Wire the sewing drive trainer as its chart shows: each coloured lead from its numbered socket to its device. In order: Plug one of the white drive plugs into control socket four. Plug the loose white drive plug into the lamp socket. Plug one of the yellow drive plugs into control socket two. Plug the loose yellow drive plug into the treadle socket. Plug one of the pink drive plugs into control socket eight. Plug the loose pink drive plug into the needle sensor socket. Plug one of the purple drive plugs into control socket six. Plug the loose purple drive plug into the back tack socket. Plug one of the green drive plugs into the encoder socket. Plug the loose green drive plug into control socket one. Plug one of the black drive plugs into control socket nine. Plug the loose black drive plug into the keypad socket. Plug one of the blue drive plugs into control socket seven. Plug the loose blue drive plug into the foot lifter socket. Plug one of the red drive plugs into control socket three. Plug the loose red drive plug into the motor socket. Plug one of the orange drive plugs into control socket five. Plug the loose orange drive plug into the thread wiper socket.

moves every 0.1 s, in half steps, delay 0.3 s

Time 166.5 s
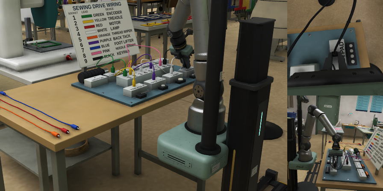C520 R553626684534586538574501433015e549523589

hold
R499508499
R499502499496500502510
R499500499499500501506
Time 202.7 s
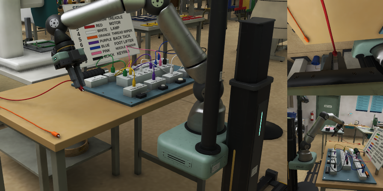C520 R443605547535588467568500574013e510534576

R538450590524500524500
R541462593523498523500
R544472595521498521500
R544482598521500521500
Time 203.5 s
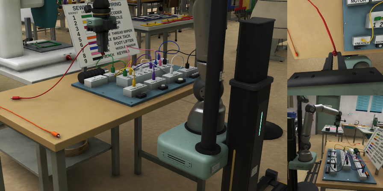C520 R460584586499600501567500574013e549521572

R547496601515502516500
R547496598514502515500
R547496598515500513500
R547494598515500513500
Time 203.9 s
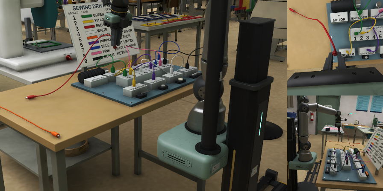C520 R470582609484598514567500574013e563520568

R547498598512500513500e523502502
R546510595514500515500
R542526588515500516500
R529558564514502515500
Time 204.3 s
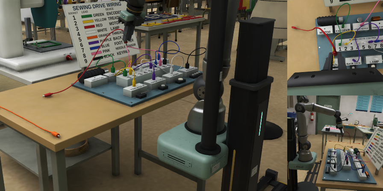C520 R480581631474593524567500574013e570521565

R516586539512502513500
R505600518510500509500
R500600506507500507500
R499588499503500505500
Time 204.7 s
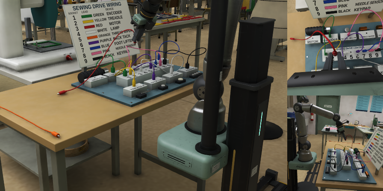C520 R489588649463587533568500574013e573521566

R500570497
R500550500
R500532500501500499500
R501514499
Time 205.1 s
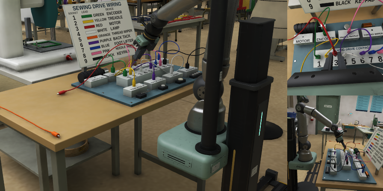C520 R490609652458582538568500574013e569521569

R501504499
hold
hold
R497510500499500501500
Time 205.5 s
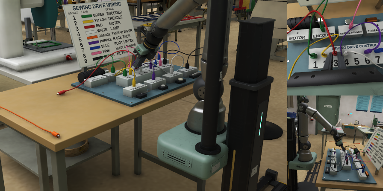C520 R490617652458582539568500574013e565521572

R494520500
R497522500
R500520500
R500520500
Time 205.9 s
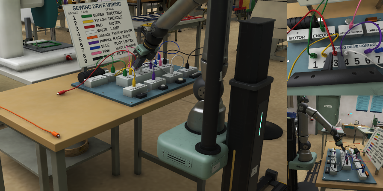C520 R490618652458582538568500574013e564520572

R499524499
R500524497
R500526497
hold
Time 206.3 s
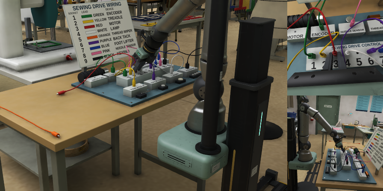C520 R489621652457582539568501574013e562520574

hold
R499520499
hold
hold
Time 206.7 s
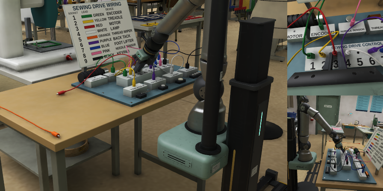C520 R489623652456581540568501574013e561520574

R497510497503498505500
R497504497511498512500
R499506499508500509500
R497510500
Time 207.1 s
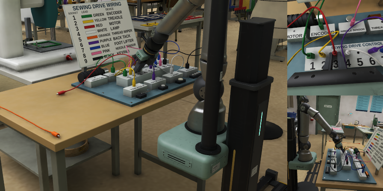C520 R489623652456581540568501574013e561520574

R497514500
R499520499
hold
hold
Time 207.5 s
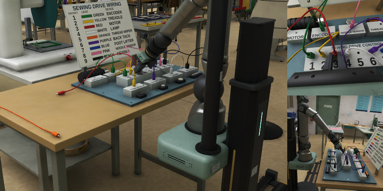C520 R489623652450575544567501574013e566521576

hold
R499508499
R499500499
R499498499
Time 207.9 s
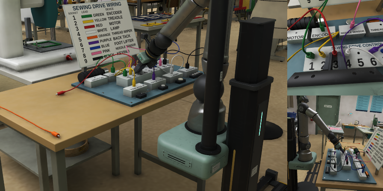C520 R489623652450574545567501574013e567521578

R499498499499500499511
R499498499500500500500
hold
hold
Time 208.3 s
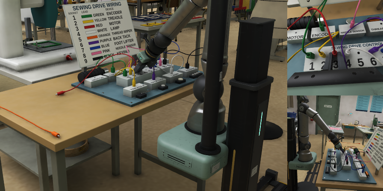C520 R489623652451575544567501574013e565521576

R500498500
R500484500
R500470500
R501456499499502499500
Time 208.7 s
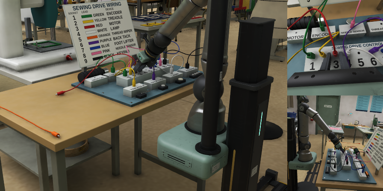C520 R489623652451576544567501574024e565521576

R501448499496504496500
R503438500493506493504
R503422500487512488500
R503410497481518483500
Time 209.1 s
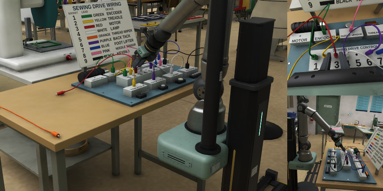C520 R489615652452576543568501573024e566521570

R497410495479522481500
R485422492478524483500
R471440487475524486500
R459458482475526489500
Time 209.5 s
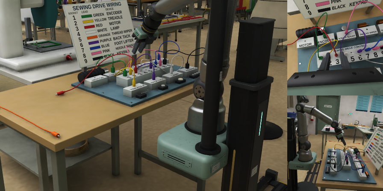C520 R490597651465585539576502565028e567521563

R448474477478528491500
R438486477478528494500
R432496477477528496500
R429502474477528496500
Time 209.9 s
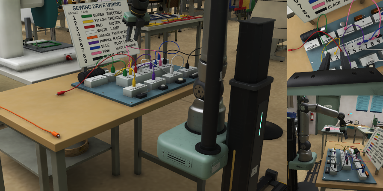C520 R483585648481594528587503549028e560520568

R428502473480528495500
R428502473480530495500
R428502473479530497500
R428504473479530497500
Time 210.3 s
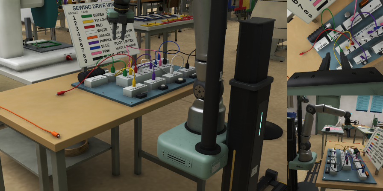C520 R467584643490598515596506528028e548521579

R432506474479530497500
R436512475480530498500
R442518478480530501500
R448522480480530501500
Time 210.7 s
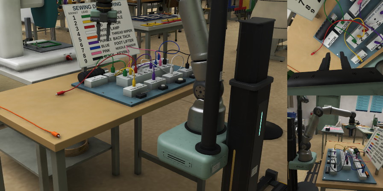C520 R451584636495600501600505503028e534526589

R451526483482530502500
R455530484483532504500
R461536487483532504500
R465540488483532507500
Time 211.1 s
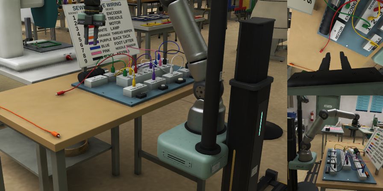C520 R439588632494599487598503479028e523531596

R470544489485532508500
R474546490486532506500
R475550491486532506500
R477548493488532508500
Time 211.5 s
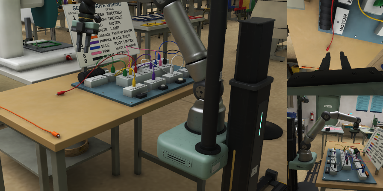C520 R430597629485596477589503455028e518535599

R481542494488528508500
R486534495489522506500
R490526499493516505500
R493516499497512503500
